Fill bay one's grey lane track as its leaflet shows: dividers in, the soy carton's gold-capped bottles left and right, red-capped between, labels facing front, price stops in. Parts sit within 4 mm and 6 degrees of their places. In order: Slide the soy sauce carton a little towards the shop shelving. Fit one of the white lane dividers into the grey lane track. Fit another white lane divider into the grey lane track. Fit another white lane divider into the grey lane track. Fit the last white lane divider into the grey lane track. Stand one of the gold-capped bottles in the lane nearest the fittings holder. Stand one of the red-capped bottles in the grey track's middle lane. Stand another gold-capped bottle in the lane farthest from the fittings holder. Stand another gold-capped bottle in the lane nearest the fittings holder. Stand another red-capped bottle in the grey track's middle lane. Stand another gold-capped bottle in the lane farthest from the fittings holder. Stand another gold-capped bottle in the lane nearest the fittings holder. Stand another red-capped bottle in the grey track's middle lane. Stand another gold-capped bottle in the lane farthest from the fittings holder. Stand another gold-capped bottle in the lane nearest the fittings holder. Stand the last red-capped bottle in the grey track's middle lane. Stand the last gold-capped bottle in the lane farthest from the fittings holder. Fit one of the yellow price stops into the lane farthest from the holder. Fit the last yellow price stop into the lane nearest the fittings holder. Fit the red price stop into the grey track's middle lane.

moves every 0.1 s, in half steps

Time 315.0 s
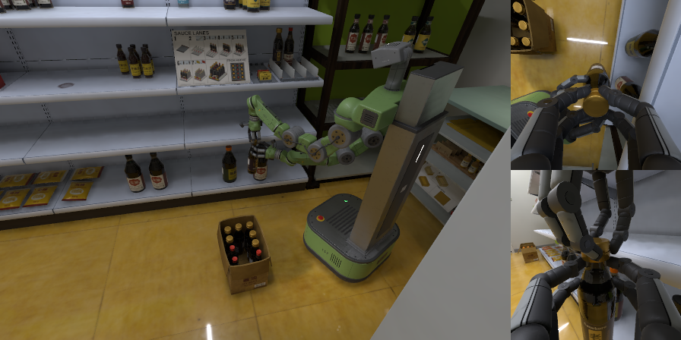C536 R503726618410501544544500590024t518481645i518521645m482532646r482470646e635712586 L502715619501600501470500595010t521511644i518485645m482484646r482517646e555675567

Lt499508501i500499499m500500498r500499498
Lt499516503i500488502m500489501r500510501
Lt498516502i500487501m500488501r500511500
Lt498513502i500487501m500489501r500511501
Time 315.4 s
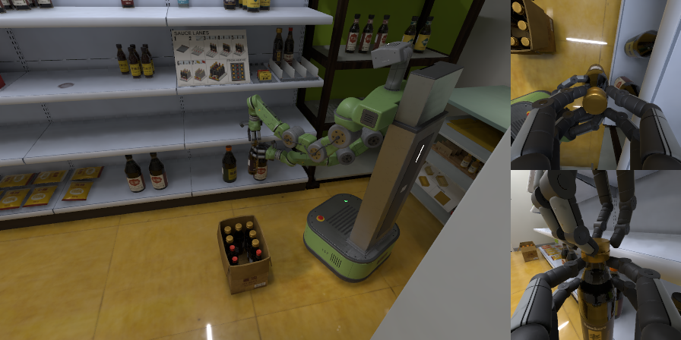C536 R503728618410502544544500590024t518481645i518520645m482532646r482470646e635712586 L501714619500600501469499595032t520525646i518476647m482475647r482524646e555675567

R500484500501500504500 Lt499504500i500495500r500505500
Lt499499500m500499500r500501500
L504494499i500502500m500502500r500499500
L504484499
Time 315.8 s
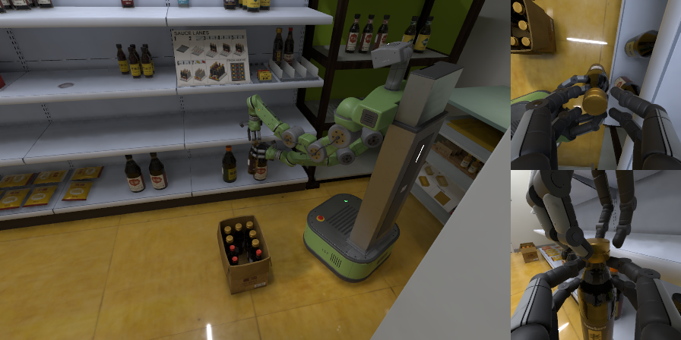C536 R503727618410500544544500590024t518481645i518520645m482532646r482470646e635712586 L501714619500600501469499595041t518528647i518471647m482471647r482528646e555675567

L504470499
L504454499
R506490498 L502448499e497456503
R515490493e513504497 L502458499e498458501
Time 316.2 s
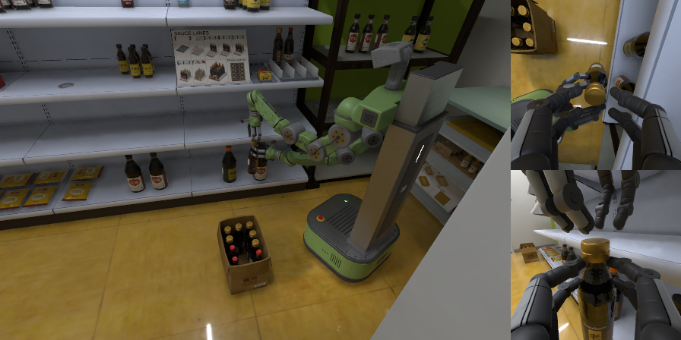C536 R503726618410500544544500590024t518481645i518520645m482532646r482470646e635712586 L501706619500600501469499595039t518527647i518472647m482473647r482528647e554668568

R533490483e532520494 L503478495500498500500e499474498
R554492474 L503498487500496500500
R571478470501502502500 L497514474500490500500
R584458472501504502500i500459475r500551471 L494532455500482500500
